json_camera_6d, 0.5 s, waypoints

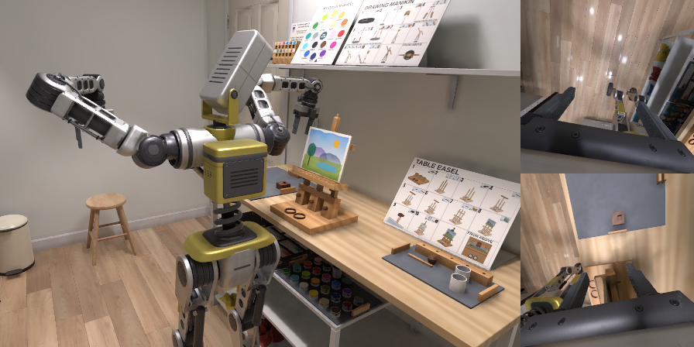R 184 -190 1606, -23 91 34, 81 -2 59, 66. L -579 -109 1275, -3 96 29, 85 -13 51, 110. Base. Camera 612, 3 -96 -29
{"right": {"position": [0.184, -0.190, 1.606], "rotation": [-0.548, -0.406, 0.732, 0.806, -0.020, 0.592], "gripper": 0.066}, "left": {"position": [-0.579, -0.109, 1.275], "rotation": [-0.527, -0.262, 0.809, 0.850, -0.131, 0.511], "gripper": 0.110}, "base": [0.000, 0.000, 0.000]}

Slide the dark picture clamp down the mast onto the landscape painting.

{"right": {"position": [0.136, -0.058, 1.756], "rotation": [-0.444, -0.644, 0.623, 0.863, -0.120, 0.491], "gripper": 0.066}, "left": {"position": [-0.579, -0.109, 1.275], "rotation": [-0.527, -0.263, 0.809, 0.850, -0.131, 0.511], "gripper": 0.110}, "base": [0.000, 0.000, 0.000]}
